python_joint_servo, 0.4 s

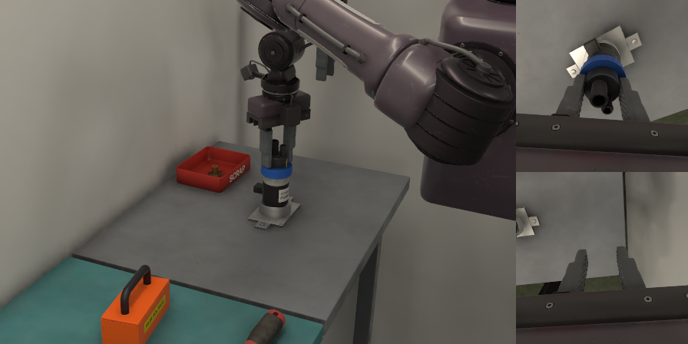R joints -20 134 16 109 -66 35 131, 443 -367 221, 0 0 -100, 0 -100 0, 34. L joints 111 -14 -113 75 -68 27 150, 444 -133 117, 0 0 -100, -50 -87 0, 38. Torso joints 744. Base. Camera -57 1058 668, 38 -83 -41, -91 -42 3
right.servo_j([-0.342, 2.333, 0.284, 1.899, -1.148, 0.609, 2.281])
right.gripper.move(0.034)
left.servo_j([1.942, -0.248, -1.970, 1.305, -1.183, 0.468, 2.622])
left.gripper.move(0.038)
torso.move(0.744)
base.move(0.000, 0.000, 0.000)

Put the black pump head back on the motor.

right.servo_j([-0.341, 2.334, 0.284, 1.899, -1.149, 0.610, 2.281])
left.servo_j([1.940, -0.246, -1.971, 1.309, -1.183, 0.466, 2.623])
left.gripper.move(0.070)
